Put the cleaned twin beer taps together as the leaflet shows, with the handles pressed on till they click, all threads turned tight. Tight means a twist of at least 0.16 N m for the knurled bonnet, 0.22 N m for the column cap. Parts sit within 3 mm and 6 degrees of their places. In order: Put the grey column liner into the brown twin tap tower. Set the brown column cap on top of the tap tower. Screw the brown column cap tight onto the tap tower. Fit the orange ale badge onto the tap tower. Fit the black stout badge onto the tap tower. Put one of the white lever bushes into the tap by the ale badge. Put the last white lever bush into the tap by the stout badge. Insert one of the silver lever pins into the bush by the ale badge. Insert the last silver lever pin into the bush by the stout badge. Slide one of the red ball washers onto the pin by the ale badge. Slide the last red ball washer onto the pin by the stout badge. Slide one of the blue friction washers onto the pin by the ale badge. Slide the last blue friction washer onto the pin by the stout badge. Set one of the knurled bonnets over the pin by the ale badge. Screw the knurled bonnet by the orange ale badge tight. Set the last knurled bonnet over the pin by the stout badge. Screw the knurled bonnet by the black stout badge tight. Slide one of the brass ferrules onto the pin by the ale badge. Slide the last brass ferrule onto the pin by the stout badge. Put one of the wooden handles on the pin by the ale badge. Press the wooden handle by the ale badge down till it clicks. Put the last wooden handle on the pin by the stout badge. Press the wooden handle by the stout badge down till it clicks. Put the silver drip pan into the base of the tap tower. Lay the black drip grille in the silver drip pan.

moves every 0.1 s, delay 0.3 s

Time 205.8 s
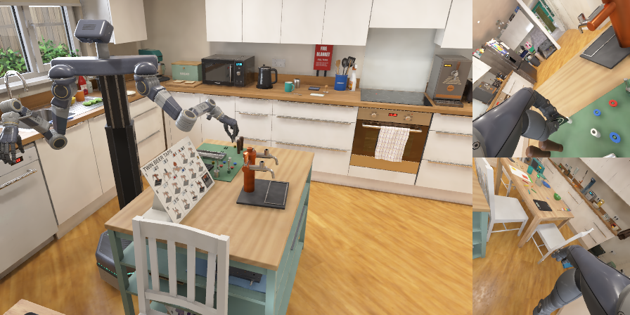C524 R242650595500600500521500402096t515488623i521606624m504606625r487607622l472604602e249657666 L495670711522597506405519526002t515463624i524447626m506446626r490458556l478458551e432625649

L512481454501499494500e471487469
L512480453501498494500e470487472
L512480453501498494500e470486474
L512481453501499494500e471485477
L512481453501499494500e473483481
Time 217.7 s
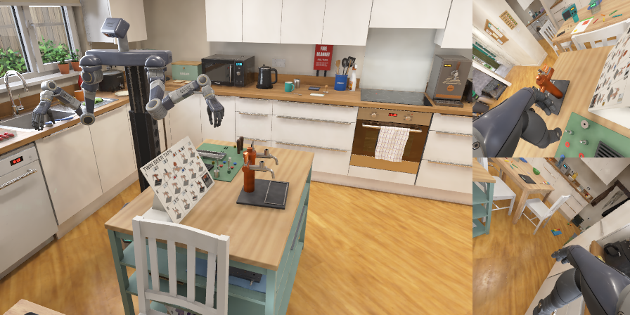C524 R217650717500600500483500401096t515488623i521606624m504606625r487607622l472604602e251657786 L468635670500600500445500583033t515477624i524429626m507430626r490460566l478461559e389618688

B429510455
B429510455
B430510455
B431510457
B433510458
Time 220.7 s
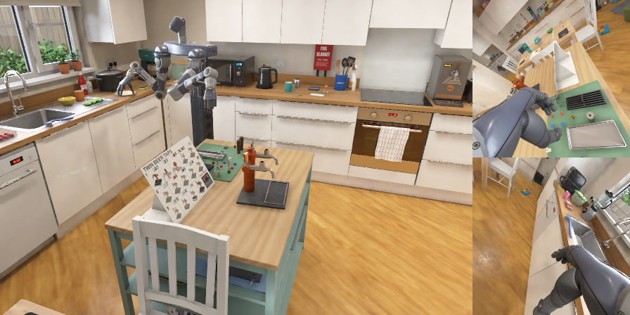C524 R276650904500600500431500428096t515488623i521606624m504606625r487607622l472604602e341657938 L458635725500600499501501600033t515477624i524429626m507430626r490460566l478461559e402618781

B473521485
B470523483
B467525482
B465526481
B463528479
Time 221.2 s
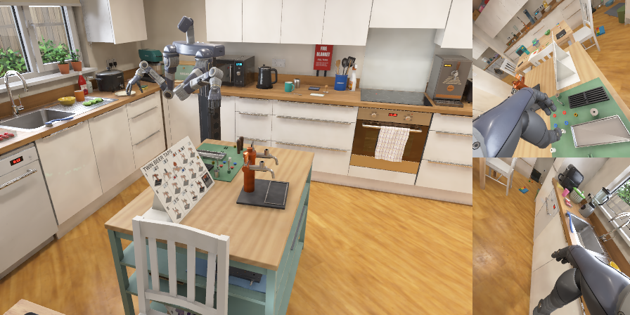C524 R294650913500600500427500431096t515488623i521606624m504606625r487607622l472604602e361657944 L465635724500600500506500600033t515477624i524429626m507430626r490460566l478461559e414618784

B461530478
B459532477
B457534476
B455535474
B453536473
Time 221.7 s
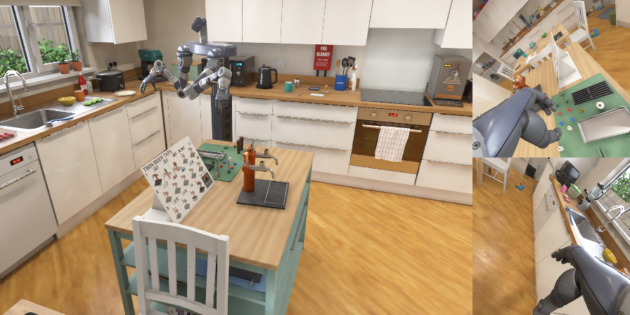C524 R321650925500600500422500437096t515488623i521606624m504606625r487607622l472604602e392657951 L477635724500600500514500599033t515477624i524429626m507430626r490460566l478461559e431618788

B451538473
B450539472
B449540471
B447541470
B446543470
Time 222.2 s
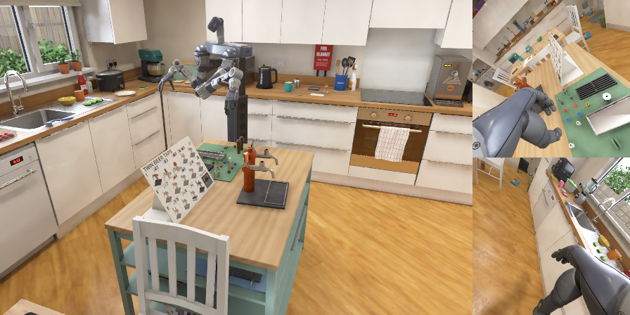C524 R358650938500600500416500446096t515488623i521606624m504606625r487607622l472604602e431657957 L492635721500600500524500597033t515477624i524429626m507430626r490460566l478461559e453618790

B445543469
B444544468
B443545468
B443545468
B443545468
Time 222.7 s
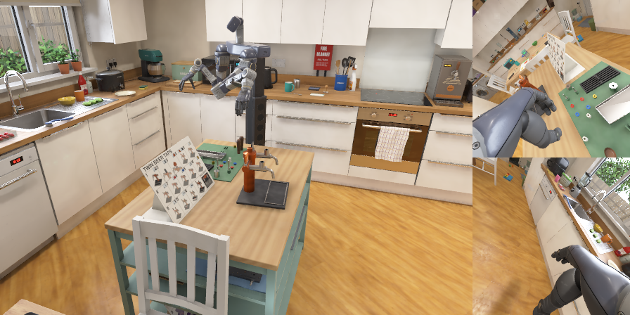C524 R402650948500600500410500456096t515488623i521606624m504606625r487607622l472604602e477657958 L509635717500600500536500593033t515477624i524429626m507430626r490460566l478461559e479618789

B442546467
B442546467
B441546467
B441546467
B442546467
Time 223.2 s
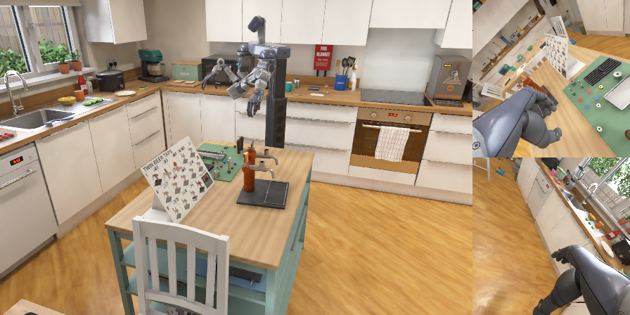C524 R449650952500600500405500468096t515488623i521606624m504606625r487607622l472604602e526657952 L527635709500600500547500588033t515477624i524429626m507430626r490460566l478461559e506618785

B443546467
B442545467
B443545468
B444544468
B445544469
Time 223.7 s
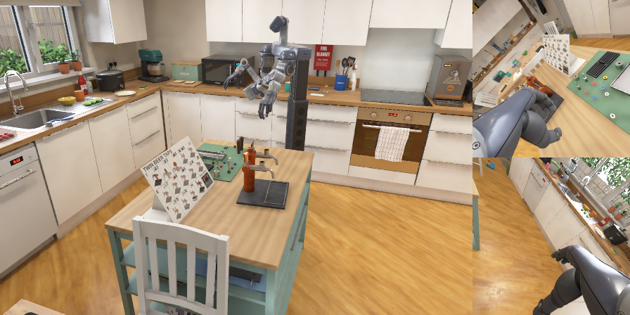C524 R498650951500600500402500480096t515488623i521606624m504606625r487607622l472604602e574657941 L543635700500600500558500581033t515477624i524429626m507430626r490460566l478461559e532618778

B445543469
B446542470
B448540471
B450539472
B451539472
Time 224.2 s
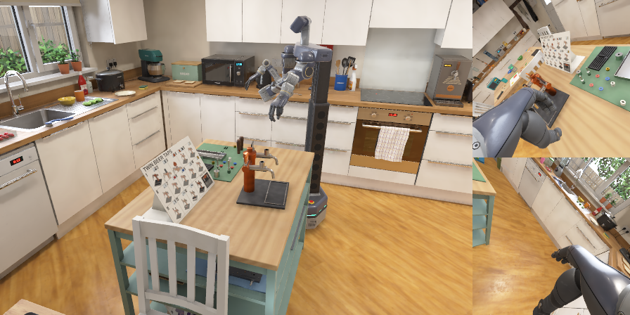C524 R544650943500600500400500493096t515488623i521606624m504606625r487607622l472604602e617657925 L558635689500600500568500574033t515477624i524429626m507430626r490460566l478461559e556618768

B452538473
B454536474
B456534475
B458532476
B460531477
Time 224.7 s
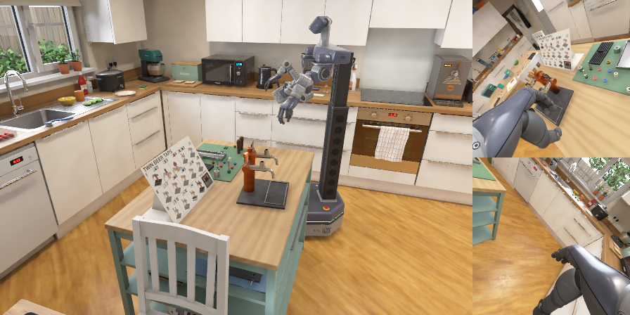C524 R583650932500600500400500503096t515488623i521606624m504606625r487607622l472604602e653657906 L570635678500600500575500566033t515477624i524429626m507430626r490460566l478461559e576618756

B462530479
B464528480
B466525481
B468524482
B471522484
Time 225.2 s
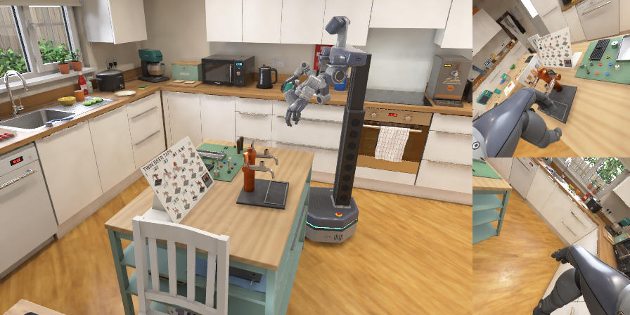C524 R614650920500600500401500512096t515488623i521606624m504606625r487607622l472604602e681657888 L578635668500600500581500559033t515477624i524429626m507430626r490460566l478461559e592618746

B474520486
B477518487
B479516488
B482514490
B485511491
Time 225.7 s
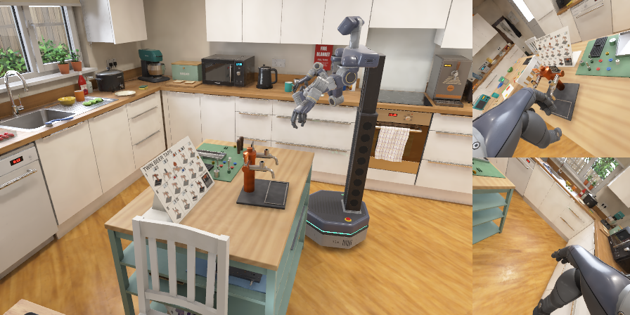C524 R636650909500600500402500518096t515488623i521606624m504606625r487607622l472604602e700657874 L584635660500600500584500554033t515477624i524429626m507430626r490460566l478461559e602618737

B487509493
B490507495
B493506496
B496503497
hold
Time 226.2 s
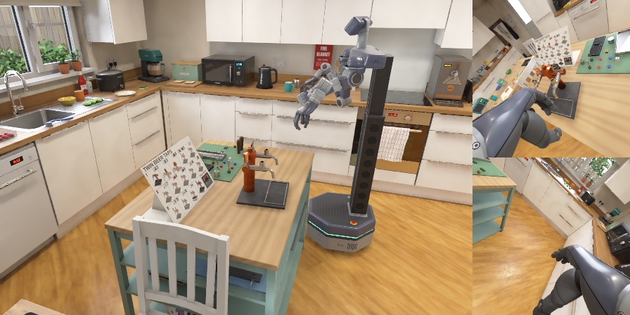C524 R647650903500600500402500522096t515488623i521606624m504606625r487607622l472604602e709657867 L587635656500600500586500551033t515477624i524429626m507430626r490460566l478461559e607618733

hold
hold
B499502498
B496507493
B493513487
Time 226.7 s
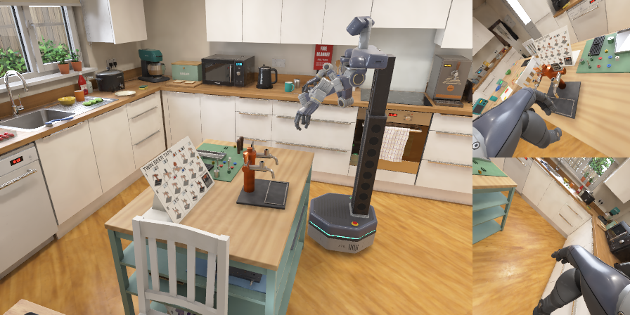C524 R649650902500600500403500523096t515488623i521606624m504606625r487607622l472604602e710657866 L587635655500600500586500550033t515477624i524429626m507430626r490460566l478461559e607618732

B490520481
B487526475
B484532469
B482537464
B480541460
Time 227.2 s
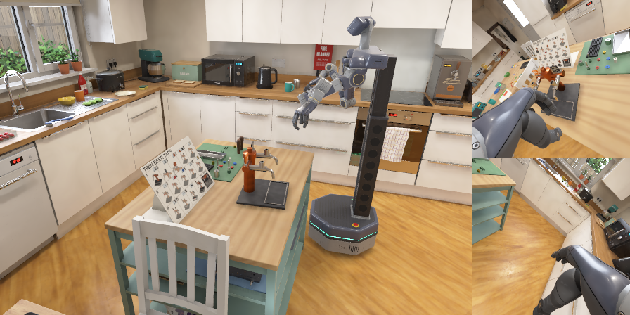C524 R657650898500600500404500527096t515488623i521606624m504606625r487607622l472604602e717657856 L583635654499600500589501546033t515477624i524429626m507430626r490460566l478461559e607618729

B478546455
B476550451
B475554447
B473557444
B472560442
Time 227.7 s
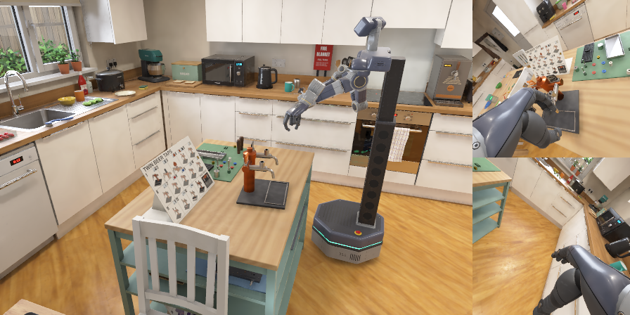C524 R682650877500600500410500543096t515488623i521606624m504606625r487607622l472604602e734657827 L567635649499600500595501530033t515477624i524429626m507430626r490460566l478461559e604618720

B471562440
B471564439
B471564438
B471564438
B471563438
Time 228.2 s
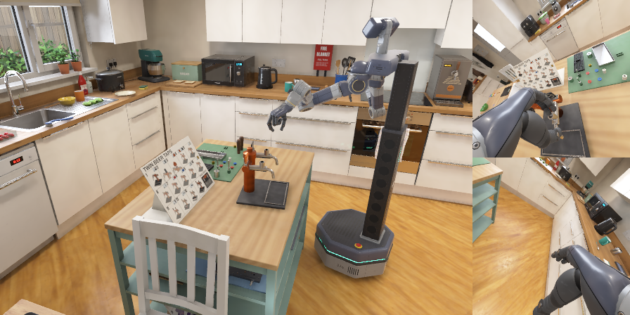C524 R706650847500600500421500561096t515488623i521606624m504606625r487607622l472604602e748657783 L548635647500600500600500510033t515477624i524429626m507430626r490460566l478461559e597618708

B471562439
B472561441
B473558444
B474555447
B476551450
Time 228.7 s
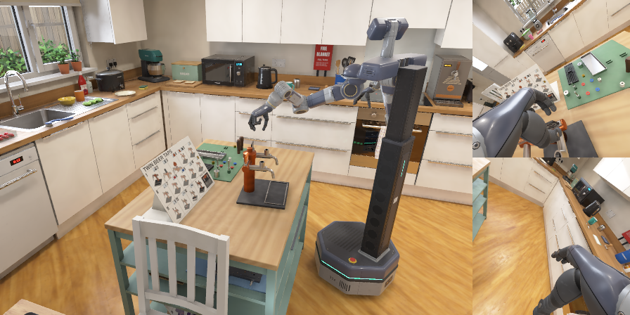C524 R726650807500600500437500578096t515488623i521606624m504606625r487607622l472604602e752657735 L525635651500600500599500486033t515477624i524429626m507430626r490460566l478461559e587618698

B478547454
B480542459
B481538463
B484533468
B487527474
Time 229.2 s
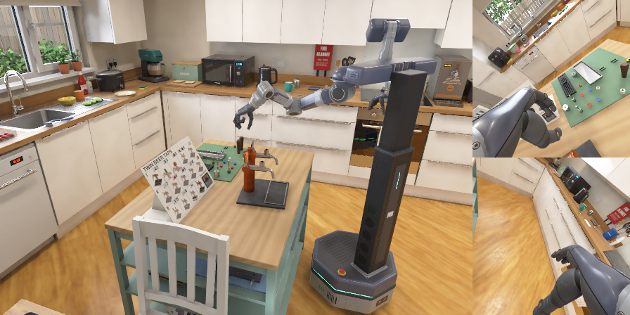C524 R735649771500600500454500589096t515488623i521606624m504606625r487607622l472604602e747657698 L507635657500600500594500467033t515477624i524429626m507430626r490460566l478461559e578618692

B490520480
B492514485
B495508491
hold
hold
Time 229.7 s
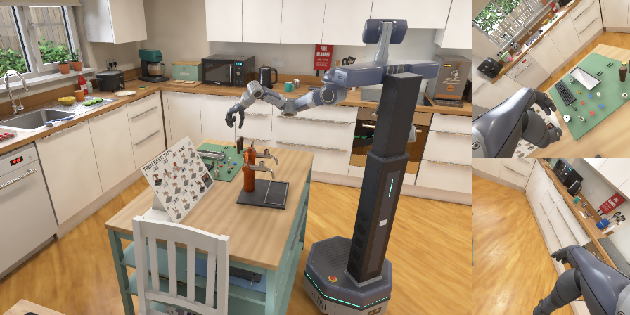C524 R736649751500600500463500593096t515488623i521606624m504606625r487607622l472604602e742657679 L498636662500600500590500457033t515477624i524429626m507430626r490460566l478461559e573618689

hold
hold
hold
L502499505500497500500
L504500514500494500500
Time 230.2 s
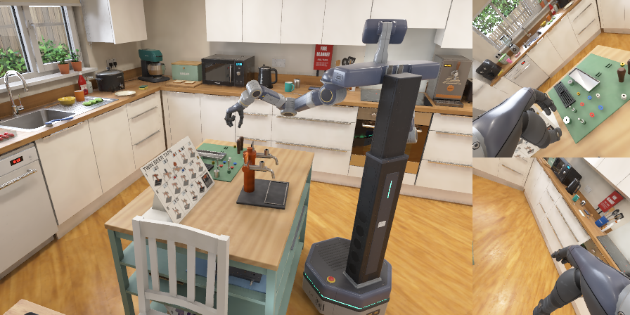C524 R737650750500600500464500593096t515488623i521606624m504606625r487607622l472604602e741657678 L498635663500600500590500456033t515477624i524429626m507430626r490460566l478461559e573618689

L507513523500490500500
L509529530500486500500
L510537533500485500500
L510538533500486500500e543520505
L509537532500486500500
